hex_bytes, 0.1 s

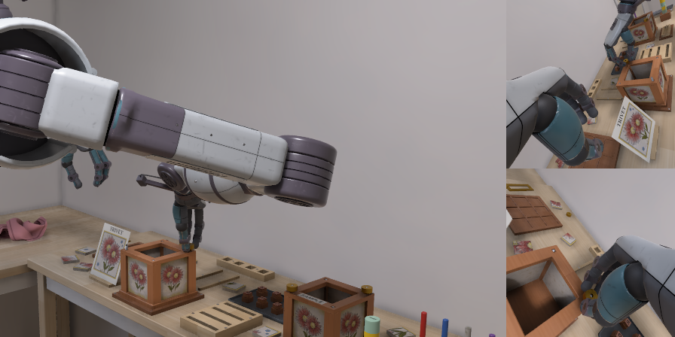R -158 500 1628, 0 100 2, 24 -2 97, 13, tips 23 43 152, 34 74 154, 9 77 154. L -463 381 1821, 17 98 -1, -98 17 7, 36, tips 22 -30 153, 34 -86 155, 9 -86 154. Base. Camera 652, 0 18 98, 100 -2 0

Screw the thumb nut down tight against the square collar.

8108018008017E4A6CFFE800800800800800800800800800800800800800800800B1A800800800800800800800800800800800800
